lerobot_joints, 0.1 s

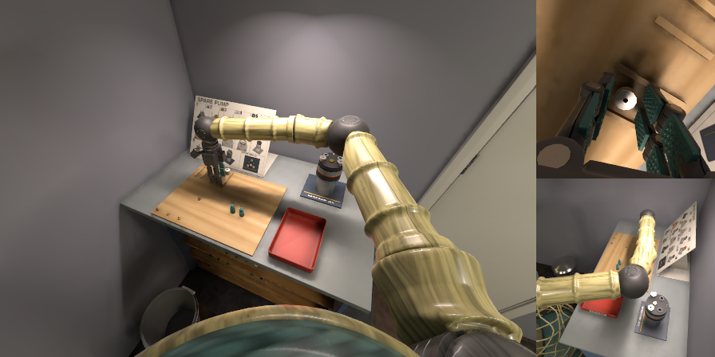R joints 90 19 82 81 -88 -83 -6, 828 47 921, -1 0 -100, 93 -38 -1, 35. Torso joints 669. Base. Head -13 43. Camera 132 -19 1523, 71 -16 -68, -23 -97 0
{"j1.pos": 90.3, "j2.pos": 18.8, "j3.pos": 82.3, "j4.pos": 80.9, "j5.pos": -88.2, "j6.pos": -82.9, "j7.pos": -5.8, "grip.pos": 31, "t1.pos": 668.9, "forward.pos": 0.0, "left.pos": 0.0, "turn_left.pos": 0.0, "pan.pos": -13.0, "tilt.pos": 42.9}

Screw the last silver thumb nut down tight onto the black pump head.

{"j1.pos": 90.2, "j2.pos": 18.7, "j3.pos": 82.1, "j4.pos": 80.8, "j5.pos": -88.3, "j6.pos": -82.6, "j7.pos": -5.7, "grip.pos": 31, "t1.pos": 668.8, "forward.pos": -0.1, "left.pos": 0.0, "turn_left.pos": 0.0, "pan.pos": -13.0, "tilt.pos": 42.9}
